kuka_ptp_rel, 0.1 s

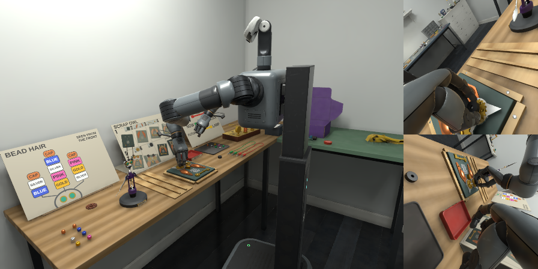R joints 65 85 -88 121 103 -22 -70, 520 -204 919, 44 1 -90, -8 100 -3, 29, tips 17 15 108, 27 77 109, 6 44 74, -13 40 67. L joints 67 37 -85 92 95 -102 -146, 463 124 855, 1 0 -100, 82 -57 1, 18, tips 17 -29 123, 25 -64 125, 6 -63 124, -14 -43 56. Torso joints 710. Base. Camera -271 1170 1378, 47 -84 -28, -88 -48 -4

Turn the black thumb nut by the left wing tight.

R: PTP_REL {A1 -0.10, A2 -0.15, A3 -0.06, A4 -0.14, A5 -0.06, A6 0.11, A7 -0.06}
R: GRIP(28.5)
L: PTP_REL {A1 0.74, A2 -0.17, A3 -1.12, A4 -0.07, A5 0.09, A6 0.69, A7 -0.82}
L: GRIP(16.0)
L: SET_thumb({thumb_x -0.1, thumb_y 4.2, thumb_z 1.0})
L: SET_index({index_x 0.0, index_y -2.9, index_z 1.0})
L: SET_middle({middle_x 0.0, middle_y -2.9, middle_z 0.9})
SET_torso({t1 1.3})
